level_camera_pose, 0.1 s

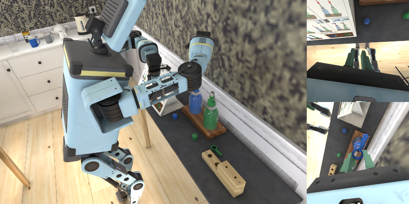R 180 624 1060, -12 99 8, 51 -1 86, 31. L -57 722 1052, 0 100 1, 12 1 -99, 20. Base. Camera 941, -7 61 79, 99 11 0
R545656515488599508551499586031 L486680513500600501512501401020 B500500500

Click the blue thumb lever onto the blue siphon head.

R545657515488599508551499586000 L486681513
